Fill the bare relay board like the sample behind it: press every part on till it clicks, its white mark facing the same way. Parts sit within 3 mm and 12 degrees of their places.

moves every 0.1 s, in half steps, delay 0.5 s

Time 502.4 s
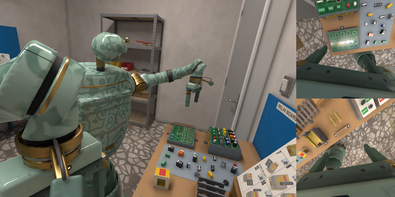C518 R477567293500600500436500423110e410536310 L574578472501600501435501424110e545548532

hold
R499494502 L499496502
R499486502e499488502 L499486502e500490500
R497472500e498476506 L497474500e499474502
R496460502e500464507 L497462500e499464502
R498452503498500499500e501458508 L497452500498500499500e500462500
R499458502e501460508 L497458500e499464502
R500462500e501462508 L500464500e499462502
R500462500e501462508 L500464500e498462499
R500466500e502464507 L498466499e498466499
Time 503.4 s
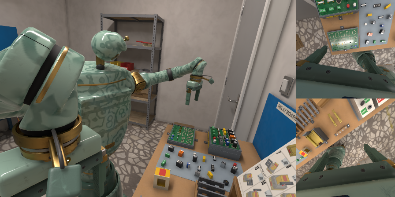C518 R477563293500600500436500424110e411534311 L574575472501600501435501424110e545546532

R499470502e501468506 L497470500e497470500
R499472502e501470506 L499470502e499468502
R498466499e501466506 L500466500e497464500
R498460499e501460508 L500460500e498460499
R499462502e502462507 L500462500e498464499
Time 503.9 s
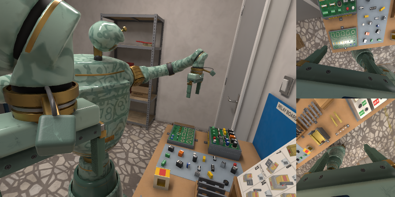C518 R477552294500600499435499424110e411523313 L573564472501600500435501424110e544536532

R500468500e501466506 L499468502e498468499
R500468500e501464506 L500468500e497466500
R500462500e502460507 L500462500e498460499
R499460502e502460507 L497460500e498460499
R500464500e502462507 L497464500e498464499
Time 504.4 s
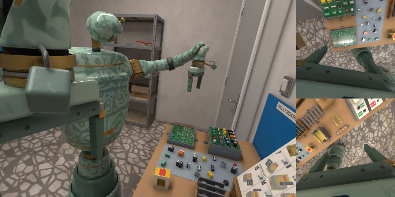C518 R477544294500600499436499424110e411514315 L573555472501600500436501424110e544527532

R500468500e502464507 L500466500e501466498
R500468500e502466504 L501468498e500468497
R500462500e504462505 L500462500e500464497
R498462499e504462505 L499464502e498462499
R497466500e502464504 L499466502e498466499
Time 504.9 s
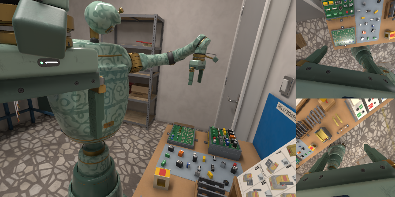C518 R477534294500600499436499424110e412504317 L573546472501600500436501424110e543517532

R500468500e502464504 L500468500e500468497
R500472500502500501500e502466504 L501472498e501468498
R500480500e502474501 L500480500e497474500
R500492500e499486502 L499492502500500503500
R500500500e499496502
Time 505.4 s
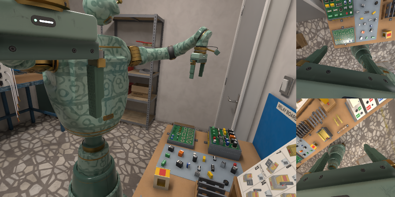C518 R477526293500600499436499424110e412495318 L573537472501600500436501424110e543508531

Re499500502
L501496498
hold
L497498500
B500500504
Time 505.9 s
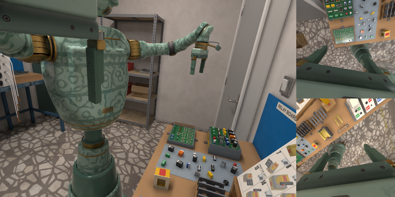C518 R477521293499600500436499424110e413487319 L574532472500600501436501424110e543501531

B501500510
B502499518
B502499524
B503498531
B503498538
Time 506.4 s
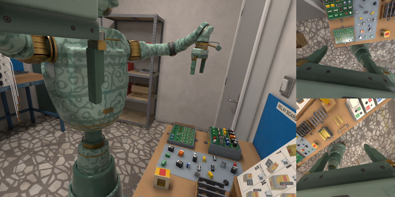C518 R477521293500600500436500423110e413487319 L574532472500600501436501424110e543502531

B504498545
B505498550
B505498556
B505498561
B506497567
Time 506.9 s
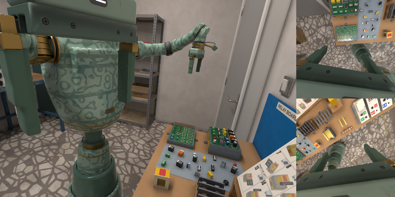C518 R490521296500600500442500418110e422487317 L571532482500600501442501418110e537502537

B507497571
B507497575
B507497578
B508497582
B508497584
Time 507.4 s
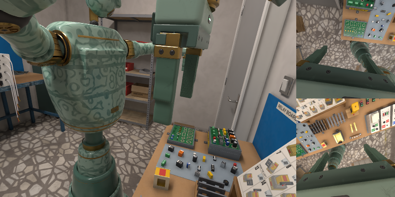C518 R520521308500600500459500409110e448487315 L563532506500600501459501409110e519502553

B508497586
B508496587
B508496588
B508497589
B508497588
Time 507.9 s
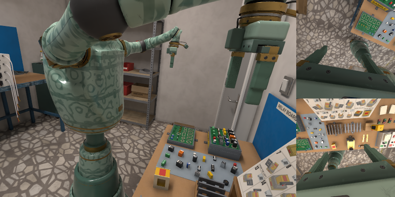C518 R557521335500600500487500401110e485487320 L543532537500600501487501401110e489502569

B508497587
B508497585
B508497583
B507496581
B507497578
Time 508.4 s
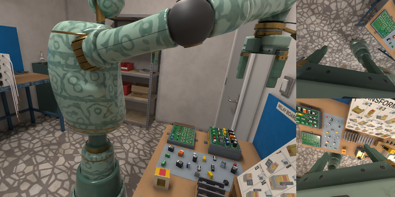C518 R588521375500600500518500402110e524487339 L511532562500600501518501402110e450502576

B507497574
B507497569
B506497565
B505498560
B505498555
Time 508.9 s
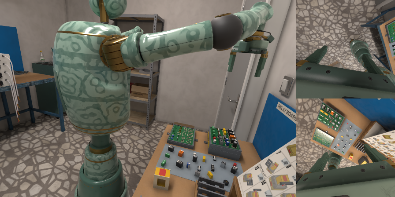C518 R605521421500600499547499412110e554487368 L475532577499600500547501412110e412502572

B504498549
B504498542
B503498536
B503499529
B502499522
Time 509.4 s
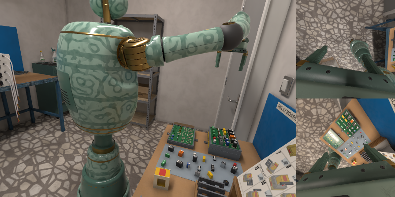C518 R607521460500600499567499426110e572487397 L444532580499600500567501426110e383502559

B501499515
B501500509
hold
hold
hold
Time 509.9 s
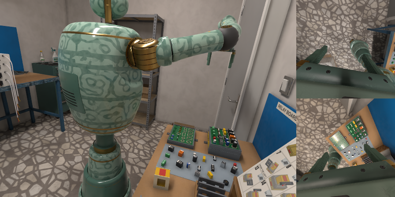C518 R605521482500600499576499435110e578487416 L427532579499600500576501435110e368502549

hold
hold
hold
R499502502502496501500
R495508506503492502500
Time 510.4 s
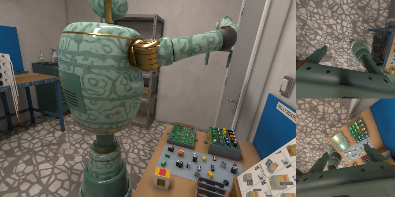C518 R604521485500600499578499437110e579487420 L424532578499600500578501437110e365502547

R492516511506486505500
R486522515508480506500e504514495
R483528519512474507500e504512491
R478534526517470511500e506520489
R471536531522468511500e507524488
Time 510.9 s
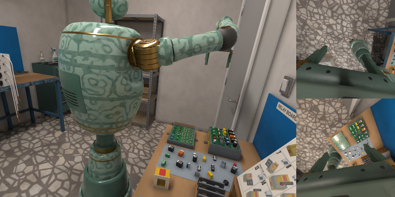C518 R604521486500600500579500438110e579487420 L424532578499600500578501437110e365502547

R463538535527466513500e508526483
R454536540532464517500e508530483
R446534544538464519500e508534483
R438528548544466521500e507538478
R433520552550470523500e507538475
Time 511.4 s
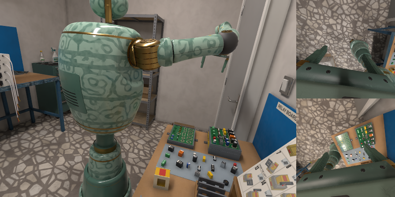C518 R599528491491599510590512457110e580491419 L424532578499600500578501437110e365502547

R430508552553476526500e505538474
R430496552558484529500e505540474
R435484549560492531500e503542470
R448470546560502533500e501538466
R462460539559514535500e499536462
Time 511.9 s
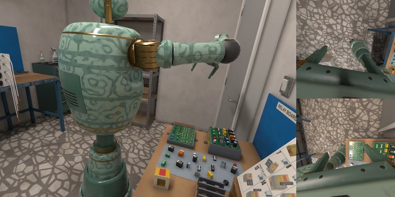C518 R586538502469589535594535494110e582499415 L424532578499600500578501437110e365502547

R483460532553526536500e498538460
R505462526548536536500e494540458
R529474517538546536500e493538457
R548490506526554535500e491534456
R564512496515558534500e491526456
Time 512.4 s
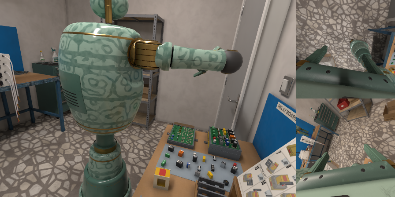C518 R570534516447550568581553525110e583509408 L424532578499600500578501437110e365502547

R572538482501560531500e490522457
R573566467488562529500
R566588453477560527500e487518457
R553610437465554526500e486516459
R535626421453548525500e486510462
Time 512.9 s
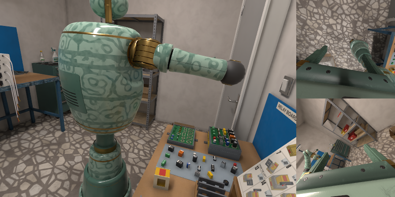C518 R575528520470509595571569516110e582518397 L424532578499600500578501437110e365502547

R515632408445540523500e488504463
R494634395440532522500e488500466
R475628388437524520500e489500469
R458614380434516520500e489498472
R446600376436508521500e489496474
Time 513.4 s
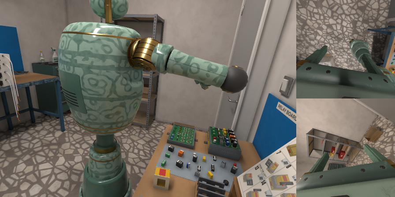C518 R592550509517526595548582469110e579523386 L424532578499600500578501437110e365502547

R439584378440500519500e491492476
R437568381443496519500e491494478
R434552389447492520500e492498481
R438536400453490519500
R445524410459488517500
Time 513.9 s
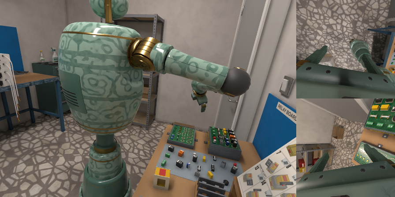C518 R587582480527575561523557421110e575523377 L424532578499600500578501437110e365502547

R454516422465488513500
R459510436472488511500
R468504450477490510500
R478502466484494508500
R489500482491498506500
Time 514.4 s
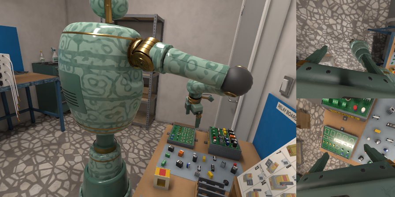C518 R570597451510597521523518404110e573521371 L424532578499600500578501437110e365502547

R496500492
hold
hold
R499498502500498500500
R497498500
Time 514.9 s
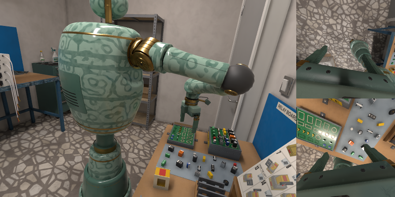C518 R562599437501600501530501405110e572520369 L424532578499600500578501437110e365502547

hold
hold
hold
R493504492500494500460
R482510484500488500460
R467520470501478498460
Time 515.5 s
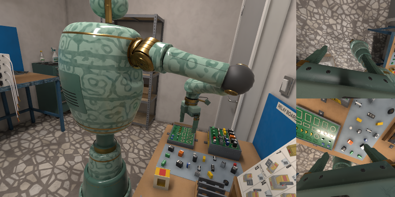C518 R561599437500600500531500405110e572519369 L424532578499600500578501437110e365502547

R454528458500470500460
R451534452500466500464
R449538451500464500500
R449540451500464500500
R449542451500466500500
R450544454500466500500
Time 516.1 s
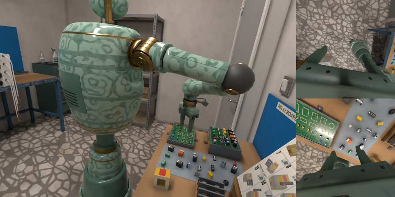C518 R558601434500600500539500408061e571519367 L424532578499600500578501437110e365502547

R450548454500466500500
R452550454498466499500
R456552456498468499500
R464548468499476502500
R479544479499484502500
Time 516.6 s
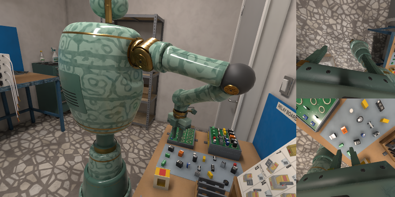C518 R545611421500600500566500425025e569518363 L424532578499600500578501437110e365502547

R490536490
R497528498
R500516500
hold
R500500500
